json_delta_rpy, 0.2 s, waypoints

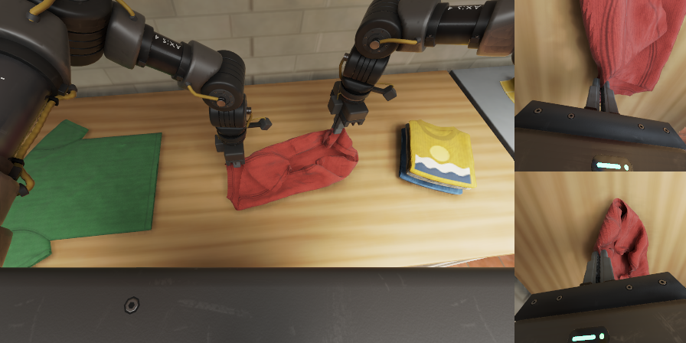R 560 -225 114, 0 0 -100, -99 -17 0, 3. L 485 59 56, 1 0 -100, -99 -11 -1, 5. Base. Head 0 60. Camera 117 0 646, 50 0 -87, 0 -100 0

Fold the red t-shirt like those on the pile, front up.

{"right": {"position": {"x": -14.4, "y": 2.0, "z": 30.7}, "rotation": {"roll": 0.0, "pitch": 0.0, "yaw": -2.1}}, "left": {"position": {"x": -9.5, "y": 3.1, "z": 29.7}, "rotation": {"roll": 0.1, "pitch": 0.2, "yaw": 0.0}}, "head": {"pan": -0.2, "tilt": 0.0}}
